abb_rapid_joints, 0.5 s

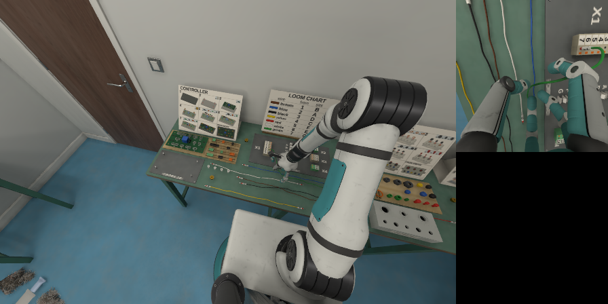R joints 1 38 123 30 16 27, 508 31 933, 11 13 -99, 56 -83 -5, 20, tips 0 -18 147, 53 -17 146, 11 15 147, -11 15 147, -70 -23 151. Torso joints 827. Base. Camera 11 205 1760, 53 14 -83, 25 -97 0
MoveAbsJ [0.5,37.7,122.6,30.4,15.5,26.8], vmax, fine, tool0;
g_MoveTo 20.3;
Set_thumb [0.0,-18.0,147.0];
Set_index [52.6,-17.2,146.4];
Set_middle [10.7,14.9,146.9];
Set_ring [-10.7,14.6,146.5];
Set_little [-69.6,-22.8,150.6];
Set_torso [826.8];
Set_base [0.0,0.0,0.0];

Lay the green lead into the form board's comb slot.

MoveAbsJ [0.6,40.6,121.7,35.4,13.9,21.6], vmax, fine, tool0;
g_MoveTo 20.2;
Set_thumb [0.0,-17.9,147.0];
Set_index [53.2,-17.4,146.6];
Set_middle [10.2,14.4,146.2];
Set_ring [-10.9,14.8,146.7];
Set_little [-68.0,-22.1,150.6];
Set_base [-0.1,-0.2,0.0];
